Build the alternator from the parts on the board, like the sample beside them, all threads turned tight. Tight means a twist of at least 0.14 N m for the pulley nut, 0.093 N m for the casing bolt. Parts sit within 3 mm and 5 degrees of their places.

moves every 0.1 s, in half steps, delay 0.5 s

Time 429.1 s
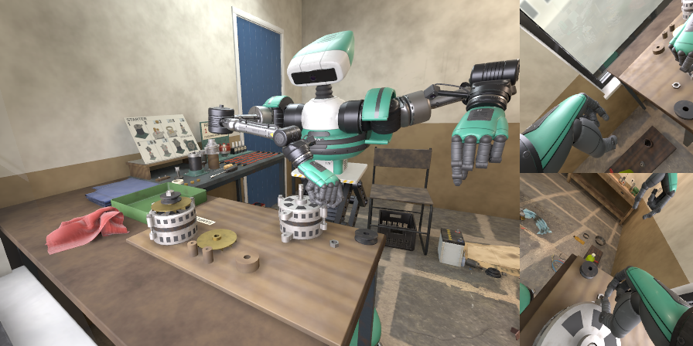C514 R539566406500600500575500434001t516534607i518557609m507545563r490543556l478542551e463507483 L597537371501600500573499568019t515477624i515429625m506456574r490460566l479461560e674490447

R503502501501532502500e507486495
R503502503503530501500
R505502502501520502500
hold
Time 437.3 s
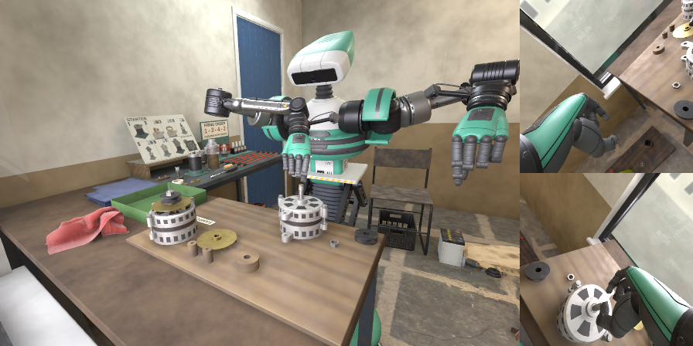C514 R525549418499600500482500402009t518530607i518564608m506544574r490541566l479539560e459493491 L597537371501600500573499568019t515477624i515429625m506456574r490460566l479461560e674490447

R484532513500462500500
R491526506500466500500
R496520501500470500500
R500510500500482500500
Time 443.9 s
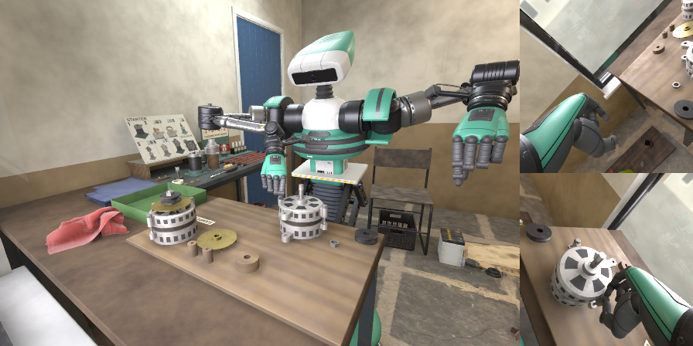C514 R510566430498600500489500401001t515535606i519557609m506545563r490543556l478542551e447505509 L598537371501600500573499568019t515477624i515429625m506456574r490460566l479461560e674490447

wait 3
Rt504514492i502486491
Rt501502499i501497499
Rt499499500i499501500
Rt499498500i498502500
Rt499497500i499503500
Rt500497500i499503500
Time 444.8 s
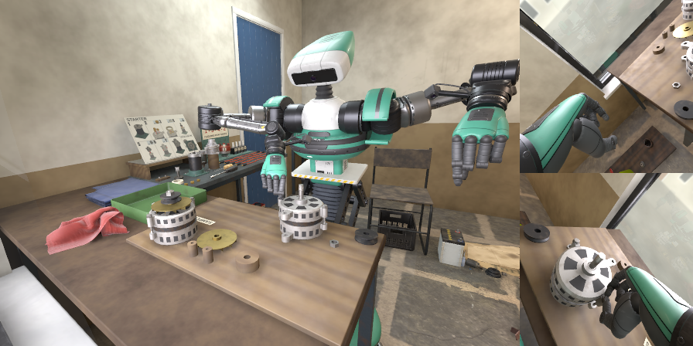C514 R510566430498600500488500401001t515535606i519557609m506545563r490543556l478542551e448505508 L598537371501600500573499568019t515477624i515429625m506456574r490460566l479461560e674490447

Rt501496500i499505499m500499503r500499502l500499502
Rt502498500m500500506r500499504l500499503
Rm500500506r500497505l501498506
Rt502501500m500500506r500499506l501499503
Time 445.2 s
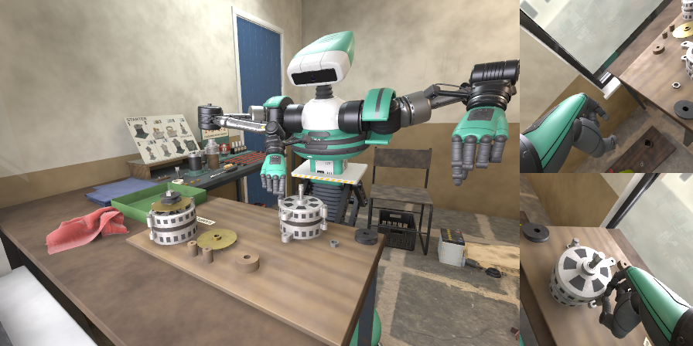C514 R510566430498600501488500401003t515534606i519558609m506545563r490543556l478542551e448505508 L597537371501600500573499568019t515477624i515429625m506456574r490460566l479461560e674490447

Rm500499505l501498503
Rm500499504r500501503l501499503
Rr500500502
Rr500500502
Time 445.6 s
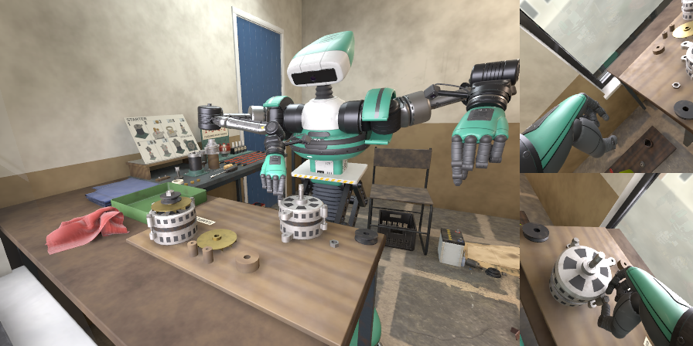C514 R510566430498600501488500401009t516530606i518563608m506544566r490542558l478541552e448505508 L597537371501600500573499568019t515477624i515429625m506456574r490460566l479461560e674490447

Rl500500501
Rl500500501
hold
R501498502500502500500
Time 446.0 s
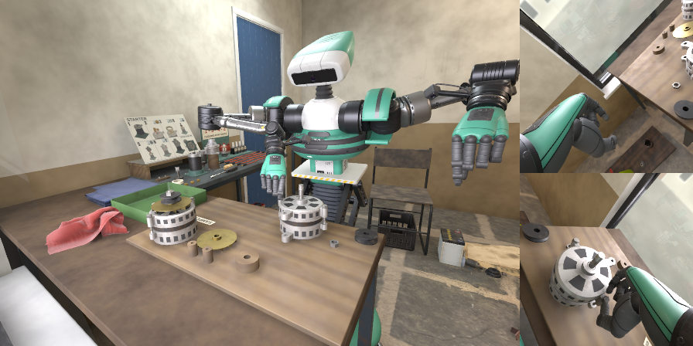C514 R510566430498600501488500401008t517530606i518564608m506543573r490540564l479539557e448505508 L597537371501600500573499568019t515477624i515429625m506456574r490460566l479461560e674490447

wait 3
R497486499t499495501i499504500
R490474497t499491502i499507500
R472474489499502498500
R453486478500504496500t500496499
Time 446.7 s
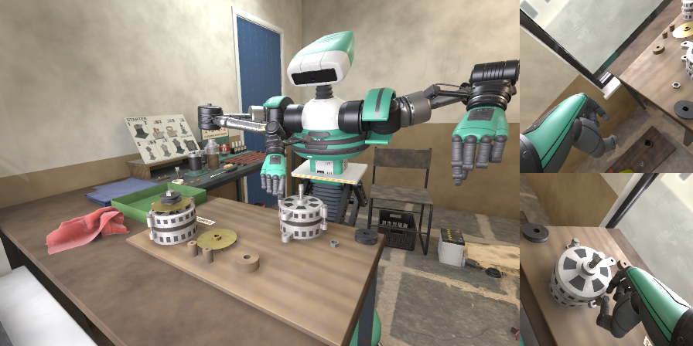C514 R510566430498600501487500401008t517531606i518564608m506543574r490540566l479539559e448505508 L597537371501600500573499568019t515477624i515429625m506456574r490460566l479461560e674490447

R433504466500506494500
R420518460500506494500t500500499
R413526459498506494500e491512527
R412528457498506494500e496510517
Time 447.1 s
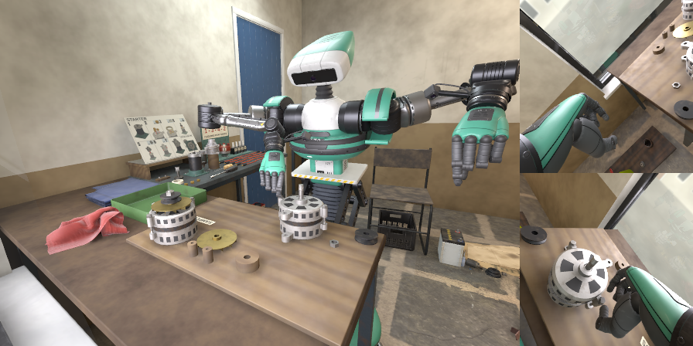C514 R509563430498600501487500401017t517524608i517569608m506543574r490540566l479539559e447504509 L597537371501600500573499568019t515477624i515429625m506456574r490460566l479461560e674490447

R412528457498506494500e497512510
R413528459498506494500
R418528461498506494500
R425524463498506494500
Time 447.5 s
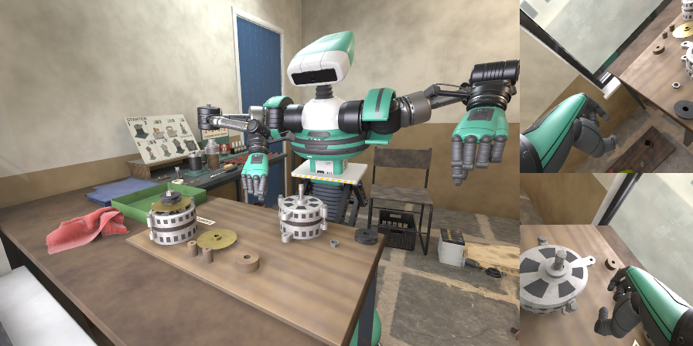C514 R495564423503600501483501401020t517522606i517571608m506543574r490540566l479539559e446506514 L597537371501600500573499568019t515477624i515429625m506456574r490460566l479461560e674490447

R436520469496506495500
R447516475496506495500
R463512482499504496500
R474508489499504496500
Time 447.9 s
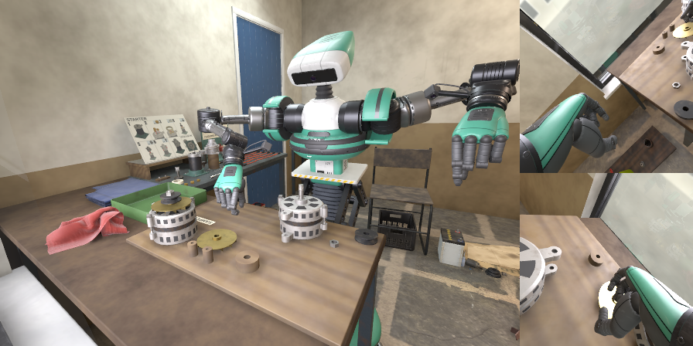C514 R477570415507600499479501402020t517522607i517571608m506543574r490540566l479539559e445508517 L597537371501600500573499568019t515477624i515429625m506456574r490460566l479461560e674490447

R486504492
R495500498
hold
hold
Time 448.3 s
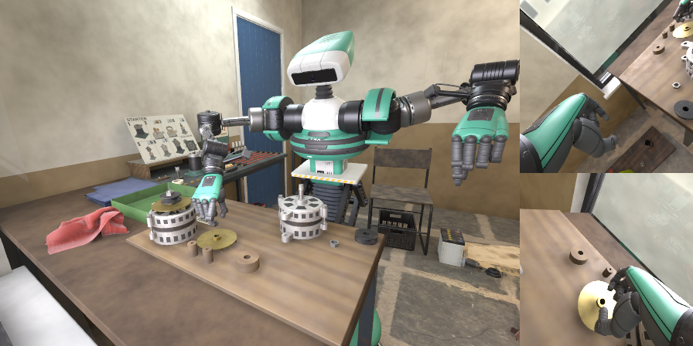C514 R464574408511599498475500403020t517522607i517571608m506543574r490540566l479539559e445511516 L597537371501600500573499568019t515477624i515429625m506456574r490460566l479461560e674490447

hold
hold
hold
R502510499
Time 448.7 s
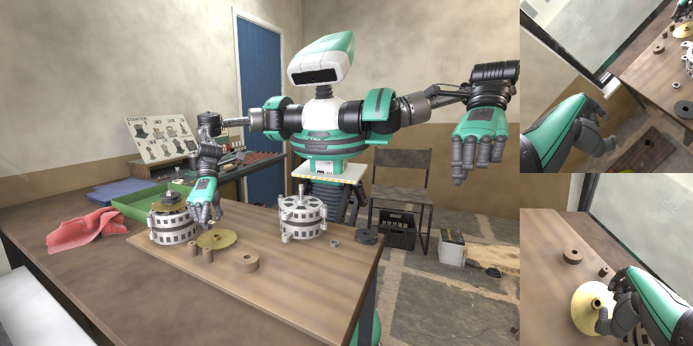C514 R462575407512599497474500403020t517522607i517571608m506543574r490540566l479539559e445513515 L597537371501600500573499568019t515477624i515429625m506456574r490460566l479461560e674490447

R502520499e502500493
R502532499
R502536499
R502536499
R500530500
R500520500
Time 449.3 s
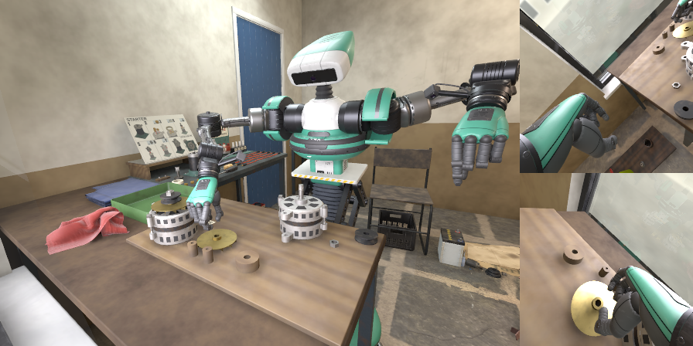C514 R462576407512599497474500403020t517522607i517571608m506543574r490540566l479539559e445513515 L597537371501600500573499568019t515477624i515429625m506456574r490460566l479461560e674490447

R501514502
hold
hold
hold
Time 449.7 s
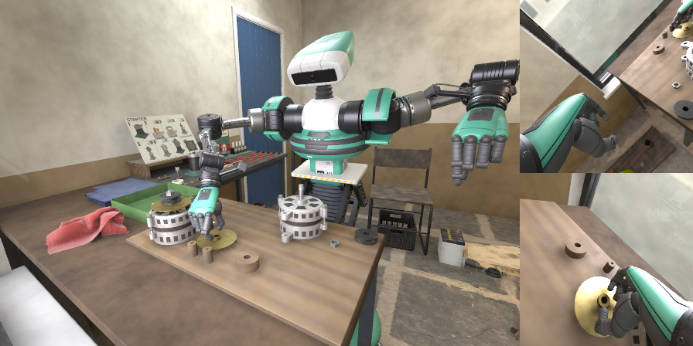C514 R462583407512599497474500403020t517522607i517571608m506543574r490540566l479539559e446515513 L597537371501600500573499568019t515477624i515429625m506456574r490460566l479461560e674490447

Rt500505500i500495500
hold
Ri501495500
R500500500i501495500
Rt501502500i501495500
Rt501502500i500499500
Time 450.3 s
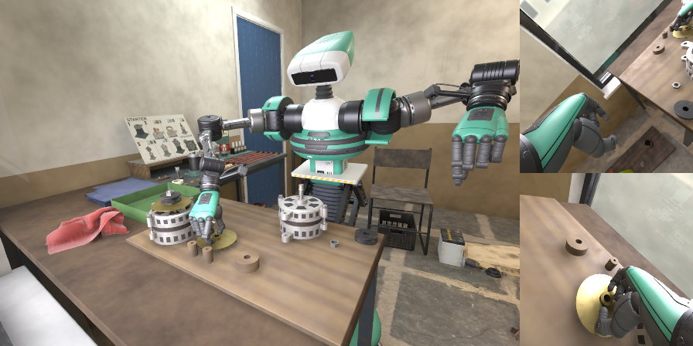C514 R462586407512599497474500403020t517522607i517571608m506543574r490540566l479539559e446516513 L597537371501600500573499568019t515477624i515429625m506456574r490460566l479461560e674490447

R500502500t500501499i500498499
Rt500506497i501493496m500500498r500500498l500501498
Rt501510495i502489494m500500497r500500497l501500497
Rt501510496i502489495m500500497r500500497l501500497
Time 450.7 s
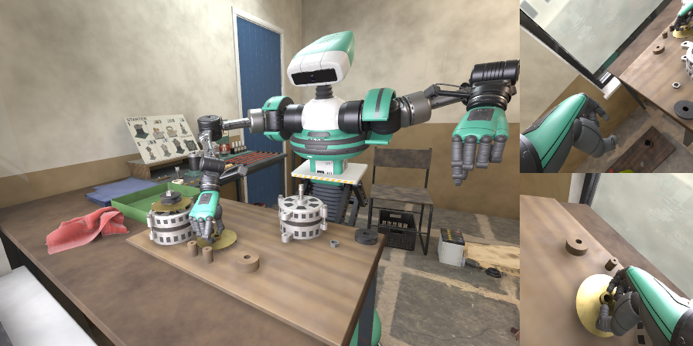C514 R462586407512599497474500403012t517527607i518565608m506543574r490540566l479539559e446516513 L597537371501600500573499568019t515477624i515429625m506456574r490460566l479461560e674490447

Rt501512495i502487494m500500497r500500497l501501498
Rm500500497r500500497l501500498
Rm500500497r500500497l500500498
R500502500m500500497r500500497l500500498
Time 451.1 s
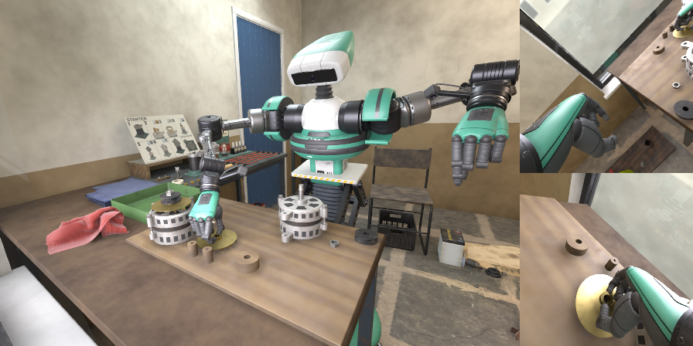C514 R462586407512599497474500403010t517528606i518563607m506543573r490540565l479539558e446516513 L597537371501600500573499568019t515477624i515429625m506456574r490460566l479461560e674490447

hold
Rm500500497r500501497l500501498
hold
R503492501500496500500
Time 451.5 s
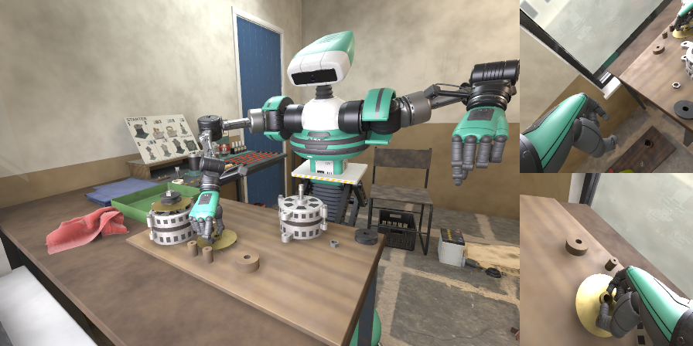C514 R462586407512599497474500403010t518529606i518564608m506543569r490540561l479540555e446516513 L597537371501600500573499568019t515477624i515429625m506456574r490460566l479461560e674490447

R506478500500490500500t500511495m500501498r500501499l500501499
R519462499498482501500
R535452501498474501500
R555444502500470500500i503486493r499501499
R571440500500468500500
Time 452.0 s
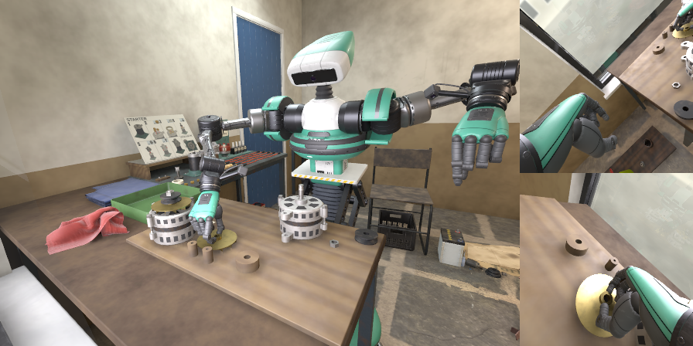C514 R462586407512599497474500403010t518529606i518564608m506544565r490541557l479541552e446516513 L597537371501600500573499568019t515477624i515429625m506456574r490460566l479461560e674490447

R584438501500468500500
R589440502500468500500e506476478
R591438501500468500500e509474473
R591440503500466500500e512476470
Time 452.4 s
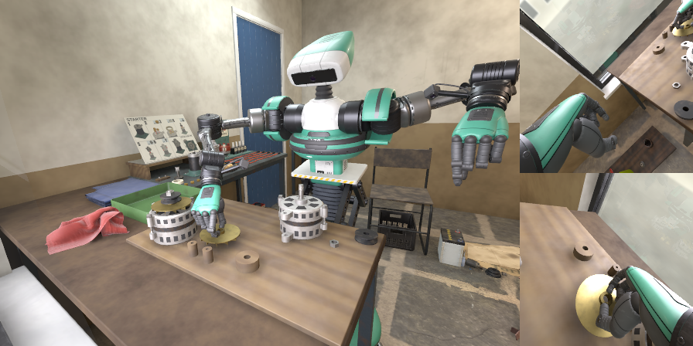C514 R466580407512599498486500401010t518529607i518563608m506544563r490542557l478541551e446514514 L597537371501600500573499568019t515477624i515429625m506456574r490460566l479461560e674490447

R589442502502466499500
R582446502499468498500
R572454502499468498500
R559460503500468500500
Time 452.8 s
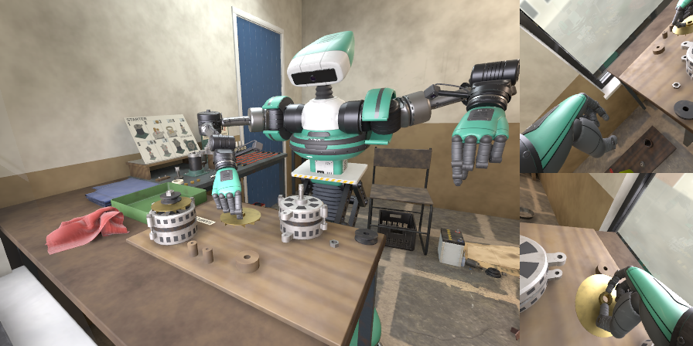C514 R482568407512599501508500400010t517529607i519563608m506544563r490542556l478542551e446510511 L597537371501600500573499568019t515477624i515429625m506456574r490460566l479461560e674490447

R545468500502470499500
R532478500502474499500
R519486499499482498500
R509492501
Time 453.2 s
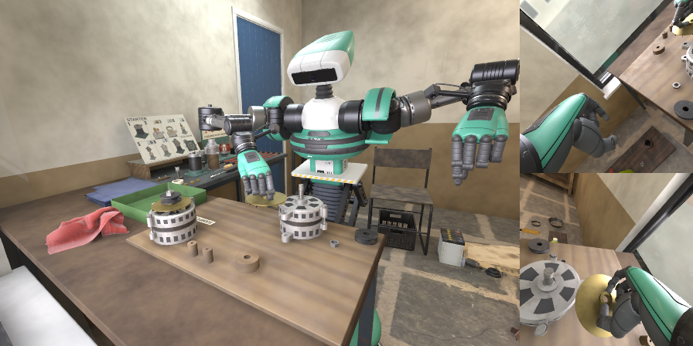C514 R500556408511599504532500405010t517529607i519563608m506545563r490542556l478542551e449506504 L597537371501600500573499568019t515477624i515429625m506456574r490460566l479461560e674490447

hold
hold
hold
hold
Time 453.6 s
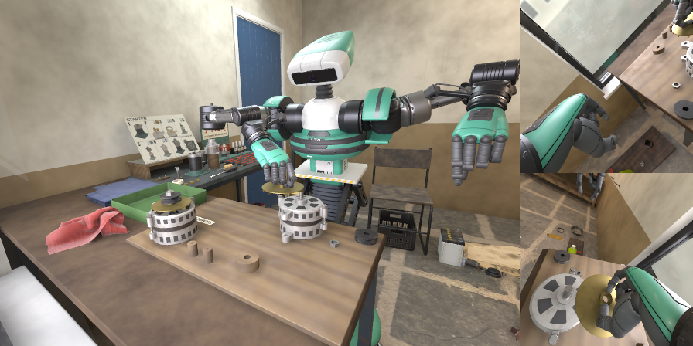C514 R511550408510599507551501414010t517529607i519563608m506545563r490542556l478542551e452505499 L597537371501600500573499568019t515477624i515429625m506456574r490460566l479461560e674490447

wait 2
R507500508
R520500518502500499500
R530498527e498488505
R536496531502500499500e497484508
R537498533502500499500
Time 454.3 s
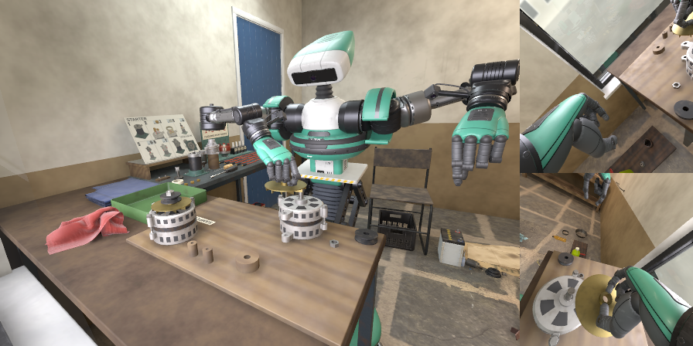C514 R512549408511599507554500416010t517529607i519563608m506545563r490542556l478542551e452506498 L597537371501600500573499568019t515477624i515429625m506456574r490460566l479461560e674490447

R537498533
R531502529502500499500
R523506521504500499500
R513510512
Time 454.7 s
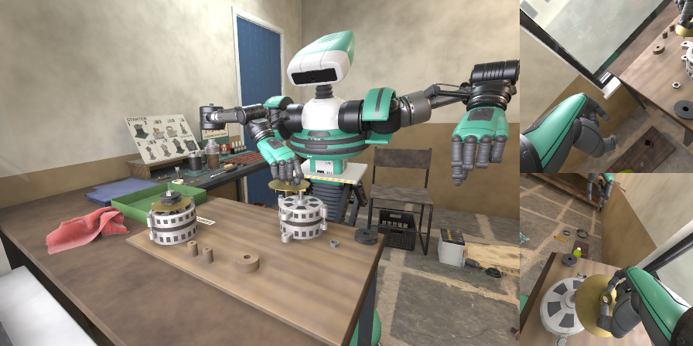C514 R515549411511599507554500416010t517529607i519563608m506544563r490542556l478542551e452505499 L597537371501600500573499568019t515477624i515429625m506456574r490460566l479461560e674490447

R506510504
hold
hold
hold
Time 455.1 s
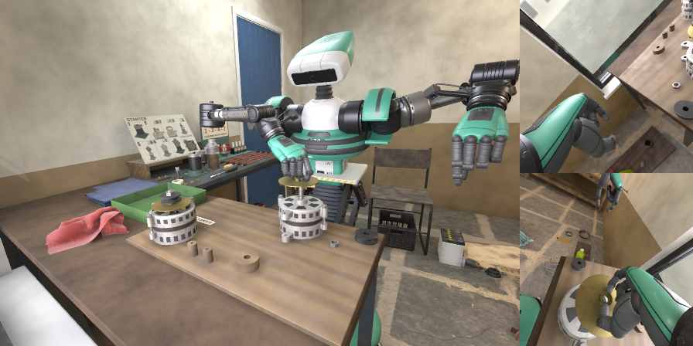C514 R522549417511599508554501416010t517529607i519563608m506545563r490542556l478542551e451503500 L597537371501600500573499568019t515477624i515429625m506456574r490460566l479461560e674490447

R500500500499500498500
R500502500
R500506500
R501508502
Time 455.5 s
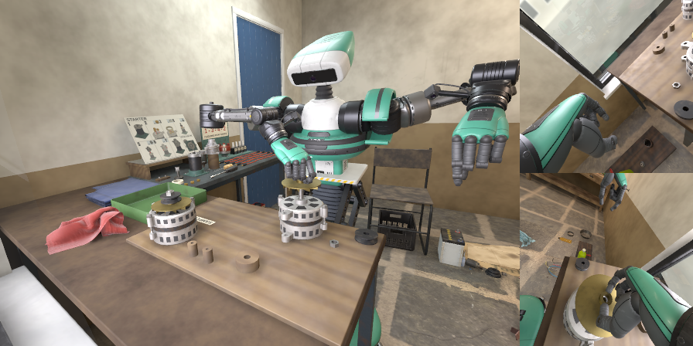C514 R524551419512599510554502416010t517529607i519563608m506545563r490542556l478542551e451504500 L597537371501600500573499568019t515477624i515429625m506456574r490460566l479461560e674490447

R501510502
R500510500
R500510500
R500510500
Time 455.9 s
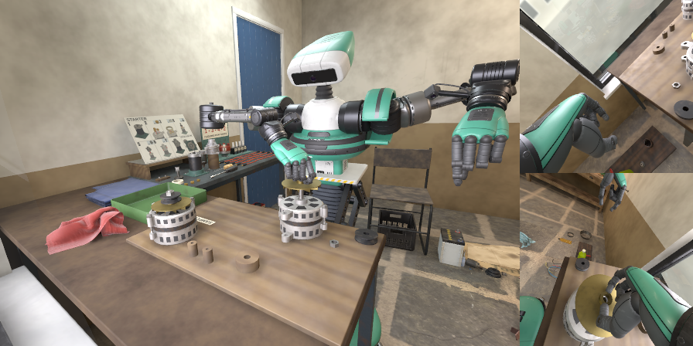C514 R524552418512599509554501416010t517529607i519563608m506545563r490542556l478542551e451504500 L597537371501600500573499568019t515477624i515429625m506456574r490460566l479461560e674490447

R500510500499500498500
R500508500
R501508502
R501510502
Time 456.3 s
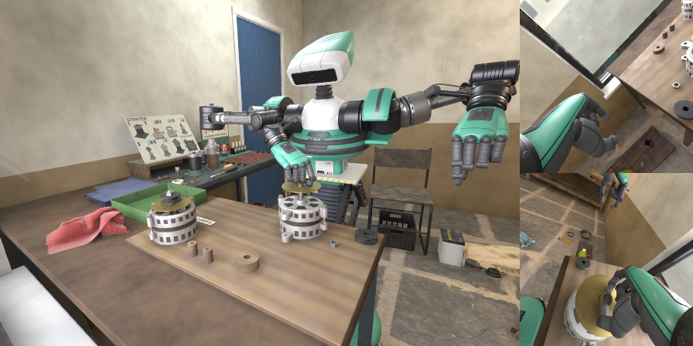C514 R524554418512599509554501416010t517529607i519563608m506545563r490542556l478542551e451505500 L597537371501600500573499568019t515477624i515429625m506456574r490460566l479461560e674490447

R500510500
R500510500
R500508500e500496500
R501510502
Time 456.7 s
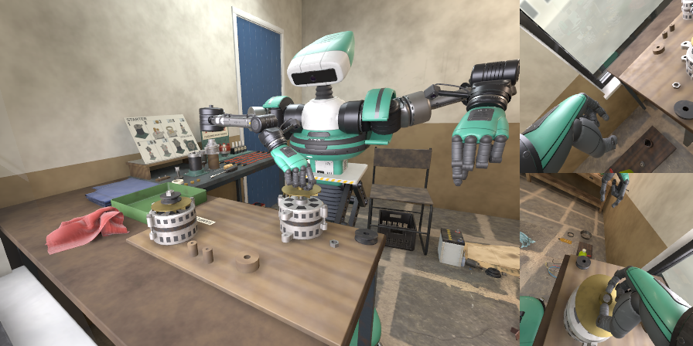C514 R524556418513599509554501416010t517529607i519563608m506545563r490542556l478542551e451507500 L597537371501600500573499568019t515477624i515429625m506456574r490460566l479461560e674490447

R500510500
R500510500
R500508500
R501508502
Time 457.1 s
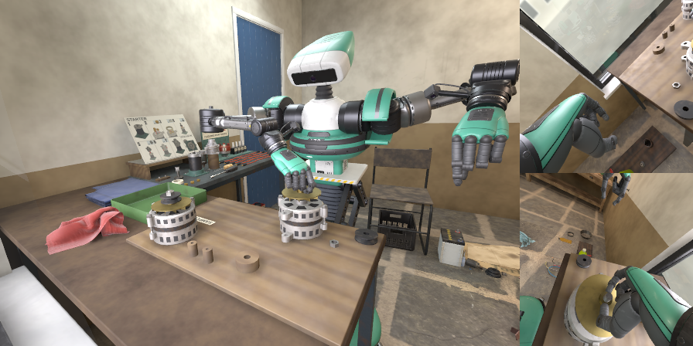C514 R524559418513599509554501416010t517529607i519563608m506545563r490542556l478542551e451508500 L597537371501600500573499568019t515477624i515429625m506456574r490460566l479461560e674490447

R501508502
R500508500t502512494m500501500
hold
hold
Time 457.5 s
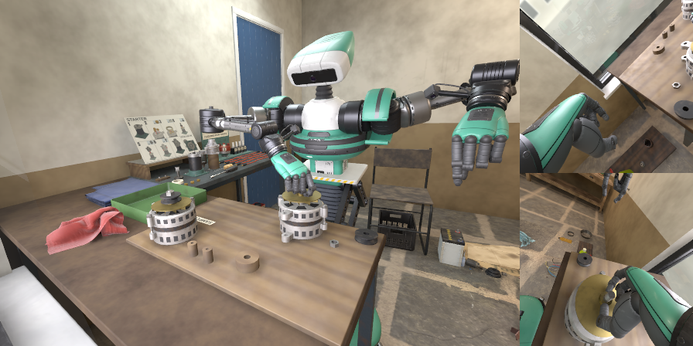C514 R524561418513599509554501416010t517529607i519563608m506544563r490542556l478542551e451508500 L597537371501600500573499568019t515477624i515429625m506456574r490460566l479461560e674490447

hold
R501500502t501509496i501490495
Rt500503499i500496499
Rt500499500i500501500
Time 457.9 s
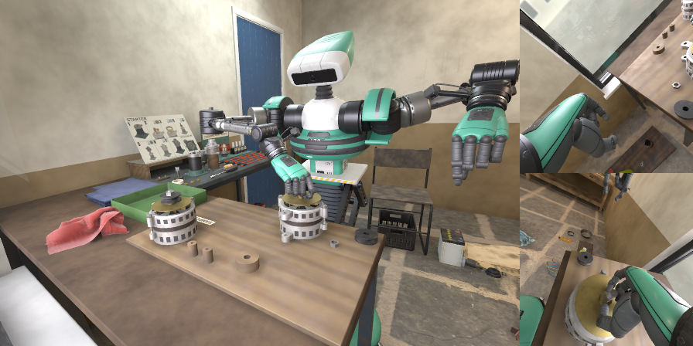C514 R524563418513599509554501416010t518529607i519563608m506545563r490542556l478542551e451509500 L597537371501600500573499568019t515477624i515429625m506456574r490460566l479461560e674490447

Rt500498500
Rt500498500i500502500
Rt500497500i500502500
Rt499495499i499507499m500499502r500499501l500499501
